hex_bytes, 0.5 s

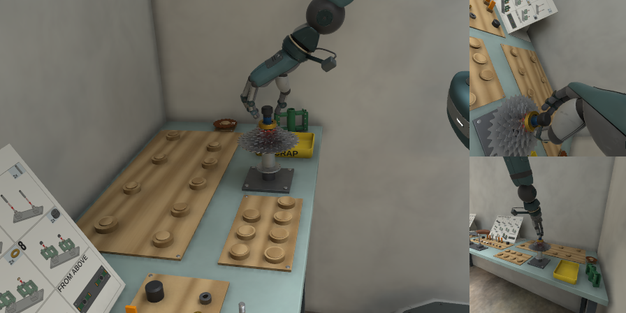R 52 358 963, -3 97 25, -99 -1 -10, 35, tips 15 22 125, 24 71 125, 6 71 125. Base. Camera 533, -2 44 90, 100 5 0

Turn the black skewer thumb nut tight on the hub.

8048027FE7C1761735C9E80D8938017F778680180078E800800800800
